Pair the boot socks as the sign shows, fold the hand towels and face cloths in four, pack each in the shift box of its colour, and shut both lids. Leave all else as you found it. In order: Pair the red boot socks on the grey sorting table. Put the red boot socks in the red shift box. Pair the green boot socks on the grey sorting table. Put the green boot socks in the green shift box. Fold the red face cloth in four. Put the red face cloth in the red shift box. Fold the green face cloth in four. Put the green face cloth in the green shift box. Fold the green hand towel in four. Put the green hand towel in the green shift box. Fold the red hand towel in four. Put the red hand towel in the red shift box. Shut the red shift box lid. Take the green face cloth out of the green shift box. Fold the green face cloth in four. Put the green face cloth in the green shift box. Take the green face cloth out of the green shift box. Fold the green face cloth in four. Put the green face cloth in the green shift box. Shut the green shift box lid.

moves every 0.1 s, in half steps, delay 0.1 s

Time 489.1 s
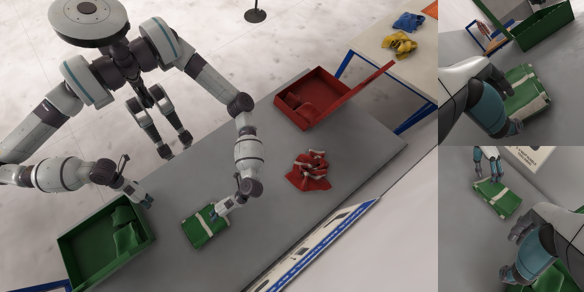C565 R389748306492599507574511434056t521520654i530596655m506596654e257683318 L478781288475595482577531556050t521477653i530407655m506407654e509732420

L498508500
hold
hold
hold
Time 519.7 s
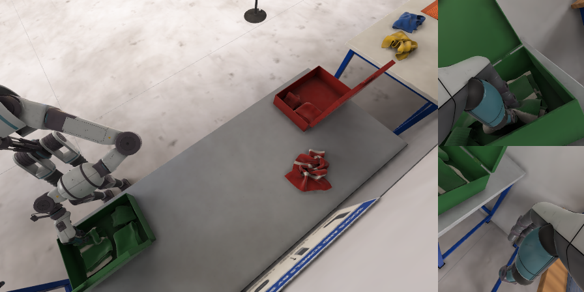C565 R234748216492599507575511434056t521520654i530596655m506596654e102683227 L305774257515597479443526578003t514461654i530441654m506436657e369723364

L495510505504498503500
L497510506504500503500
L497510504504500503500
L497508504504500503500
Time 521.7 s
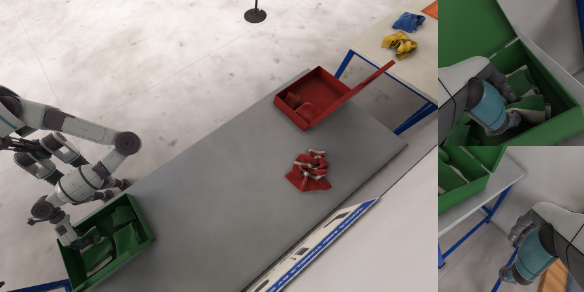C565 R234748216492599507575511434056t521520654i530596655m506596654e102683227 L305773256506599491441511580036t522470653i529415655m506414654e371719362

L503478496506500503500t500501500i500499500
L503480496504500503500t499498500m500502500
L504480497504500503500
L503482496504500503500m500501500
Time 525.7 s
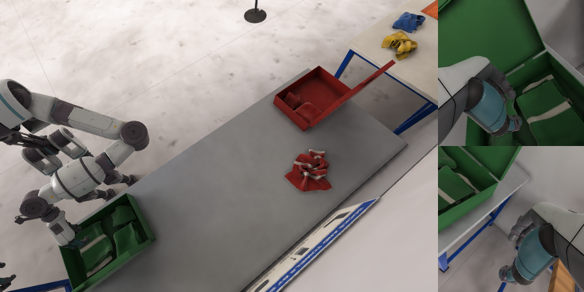C565 R246748224492599507575511434056t521520654i530596655m506596654e115683235 L323744261500600500440500580037t522471653i529414655m506414654e389704365

B502522500
B501524501
B502525501
B502526500
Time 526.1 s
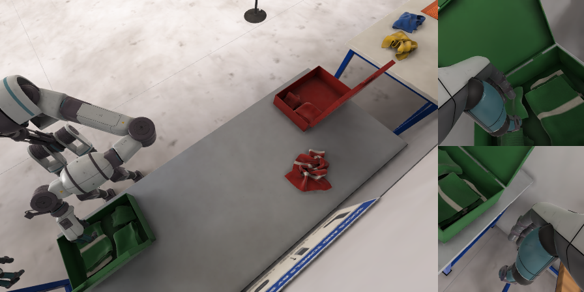C565 R254748229492599507575511434056t521520654i530596655m506596654e124683240 L332745266500600500440500580037t522471653i529414655m506414654e397704371

B502528500
B502529500
B502530500
B503531500
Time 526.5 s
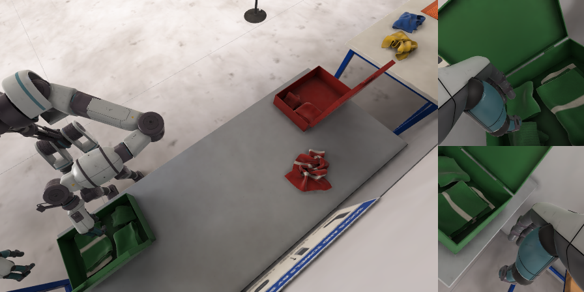C565 R265748236492599507575511434056t521520654i530596655m506596654e134683247 L342745273500600500440500580037t522471653i529414655m506414654e408704377

B503532500
B503532500
B502533500
B502535500
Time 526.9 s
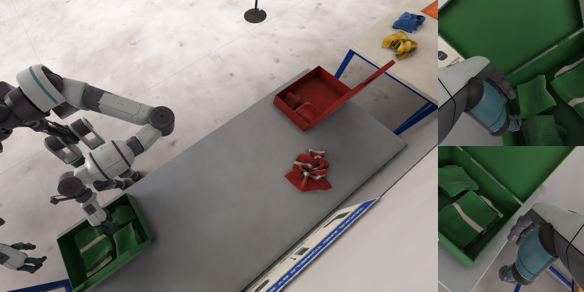C565 R276748243492599507575511434056t521520654i530596655m506596654e146683254 L354745280500600500440500580037t522471653i529414655m506414654e420704385

B503536500
B503537501
B503537501
B503538500
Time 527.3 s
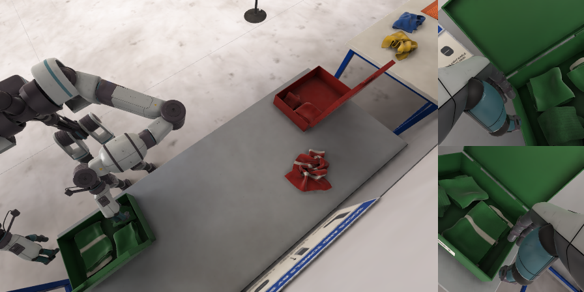C565 R292748252492599507575511435056t521520654i530596655m506596654e160683262 L369745290500600500440500580037t522471653i529414655m506414654e433704394

B503538500
B503539500
B503539500
B503540500
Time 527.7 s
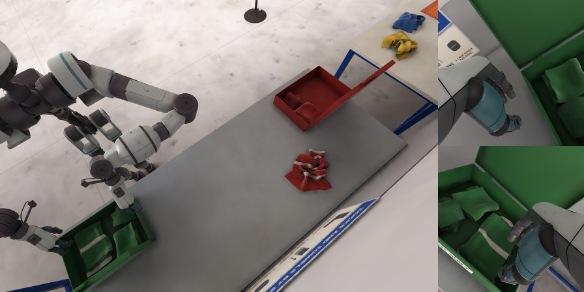C565 R304748260492599507575511435056t521520654i530596655m506596654e174683271 L381744298500600500440500580037t522471653i529414655m506414654e447704403

B503541501
B503541500
B503541500
B503541500
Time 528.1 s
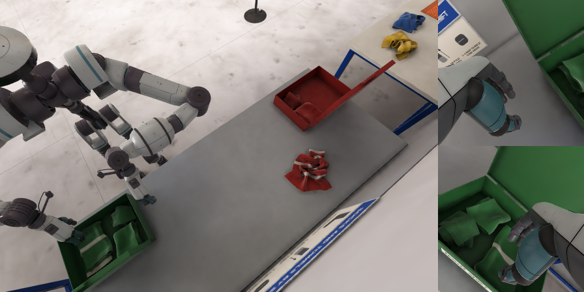C565 R319748270492599507575511435056t521520654i530596655m506596654e189683281 L396745307500600500440500580037t522471653i529414655m506414654e462704412

B503542501
B504542500
B504542500
B503542500
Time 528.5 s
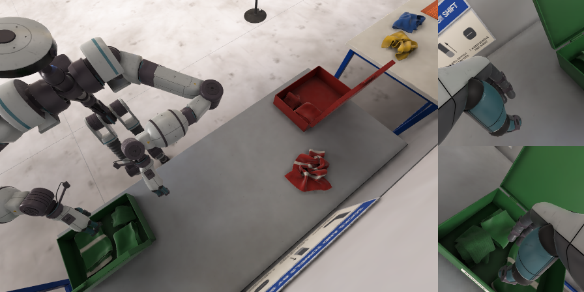C565 R334748279492599507575511435056t521520654i530596655m506596654e204683290 L411744317500600500440500580037t522471653i529414655m506414654e477704422

B503542501
B503541500
B503541500
B503541500
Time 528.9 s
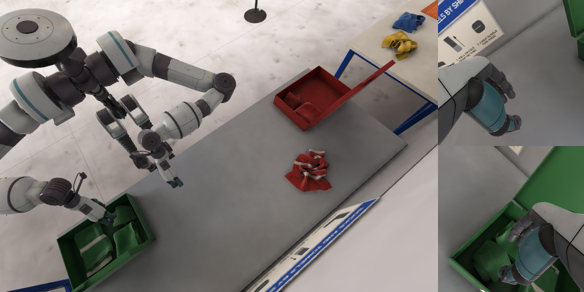C565 R349748289492599507575511435056t521520654i530596655m506596654e219683300 L426744327500600500440500580037t522471653i529414655m506414654e492704432

B503541500
B503541500
B503540501
B503540501
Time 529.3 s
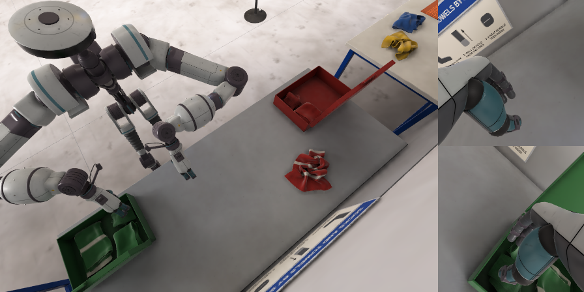C565 R364748299492599507575511435056t521520654i530596655m506596654e234683309 L441745336500600500440500580037t522471653i529414655m506414654e507704441

B503539500
B503539500
B503538500
B503537500
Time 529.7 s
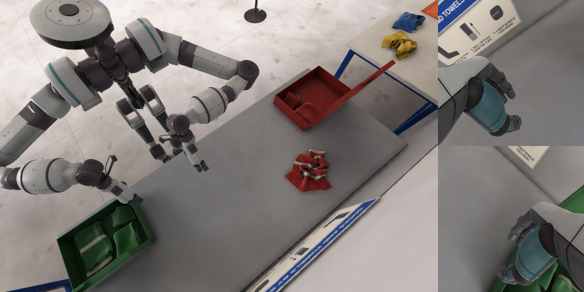C565 R379748308492599507575511435056t521520654i530596655m506596654e249683318 L456745346500600500440500580037t522471653i529414655m506414654e521704451

B503536500
B503536500
B503535500
B503534500
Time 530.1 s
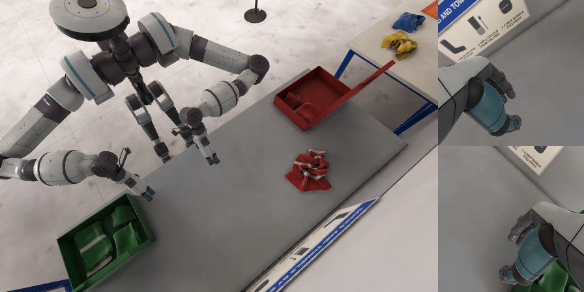C565 R392748316492599507575511435056t521520654i530596655m506596654e262683327 L469744354500600500440500580037t522471653i529414655m506414654e534704459

B503533501
B502532501
B502531500
B502530500
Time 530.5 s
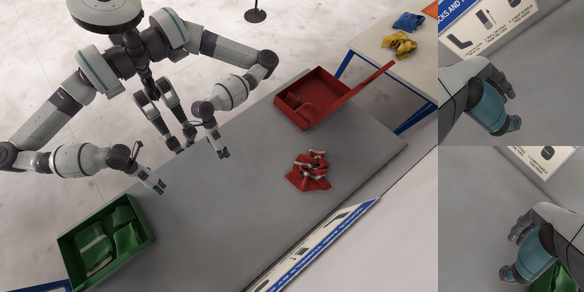C565 R404748324492599507575511435056t521520654i530596655m506596654e274683334 L481745362500600500440500580037t522471653i529414655m506414654e546704467

B502529500
B502527500
B502526500
B502525500
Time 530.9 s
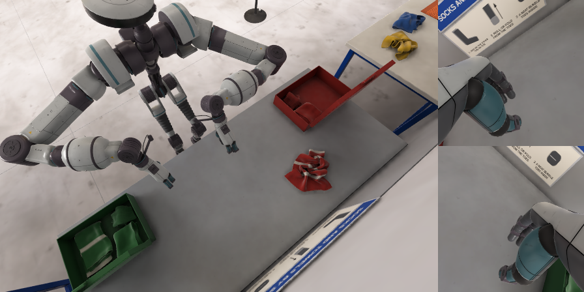C565 R414748331492599507575511435056t521520654i530596655m506596654e284683341 L491745368500600500440500580037t522471653i529414655m506414654e556704473

B502524500
B502523500
B502521500
B502520500
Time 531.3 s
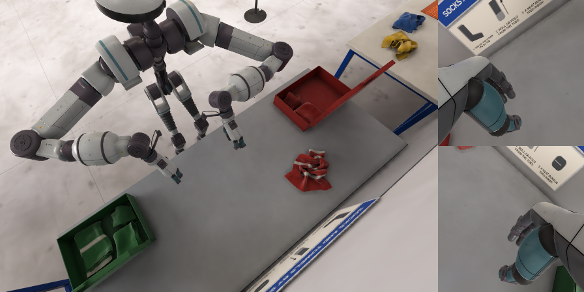C565 R423748336492599507575511435056t521520654i530596655m506596654e292683346 L500745374500600500440500580037t522471653i529414655m506414654e565704478

B501518500
B501517500
B501515501
B501514501
